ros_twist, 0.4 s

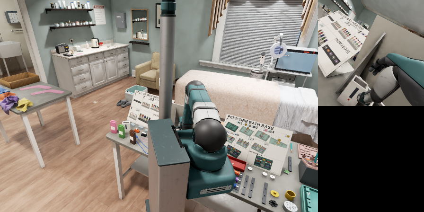R 181 678 141, 2 46 -89, 28 85 45, 64, tips 15 7 124, 21 87 126, 4 86 125. Base. Camera -215 -489 958, 17 87 -46, 98 -18 1

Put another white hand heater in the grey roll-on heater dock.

twist: {linear: {x: -0.001, y: 0.029, z: -0.010}, angular: {x: 0.01, y: -0.01, z: 0.01}}
gripper: {position: 0.064}
thumb: {thumb_x: 0.000, thumb_y: 0.000, thumb_z: 0.000}
index: {index_x: 0.000, index_y: 0.000, index_z: 0.000}
middle: {middle_x: 0.000, middle_y: 0.000, middle_z: 0.000}
cmd_vel: {linear: {x: 0.000, y: 0.000}, angular: {z: 0.000}}
